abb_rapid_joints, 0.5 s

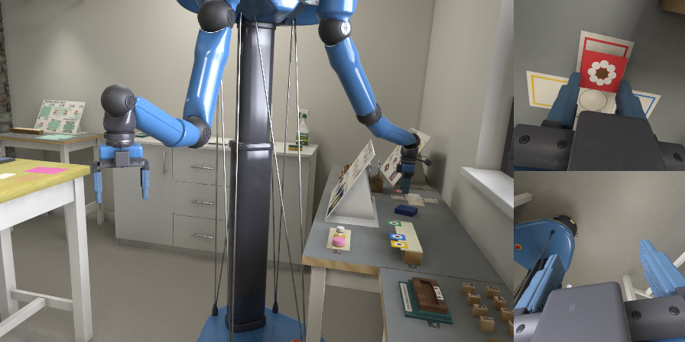R joints 48 13 102 0 -115 -48, 360 -532 1038, 0 0 -100, 0 -100 0, 94. L joints 100 31 43 0 -74 134, -10 714 860, 0 -1 -100, -81 59 0, 45. Torso joints 841. Base. Camera 1324 -601 1318, -89 39 -22, 39 92 4
T_ROB_R: MoveAbsJ [48.5,13.1,102.1,0.0,-115.2,-48.5], vmax, fine, tool0;
T_ROB_R: g_MoveTo 94.0;
T_ROB_L: MoveAbsJ [100.2,30.5,42.5,-0.1,-73.6,133.6], vmax, fine, tool0;
T_ROB_L: g_MoveTo 45.2;
Set_torso [840.7];
Set_base [0.0,0.0,0.0];

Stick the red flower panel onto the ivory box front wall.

T_ROB_R: MoveAbsJ [48.5,13.1,102.0,0.0,-115.1,-48.5], vmax, fine, tool0;
T_ROB_L: MoveAbsJ [100.2,34.2,30.6,-0.4,-64.8,134.0], vmax, fine, tool0;
T_ROB_L: g_MoveTo 60.2;
Set_base [-0.1,0.0,0.0];
